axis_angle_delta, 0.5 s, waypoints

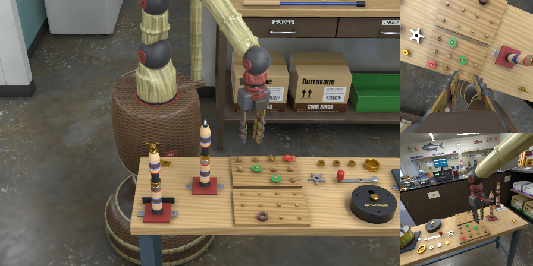R 558 171 132, 1 -1 -100, 2 -100 1, 37. Base. Camera 1798 -462 1153, -76 28 -59, 34 94 0

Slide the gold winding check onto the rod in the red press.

position: 0.7 8.4 -6.6; rotation: 0.76 -0.22 0.61 1.0
base: 0.0 0.0 0.0
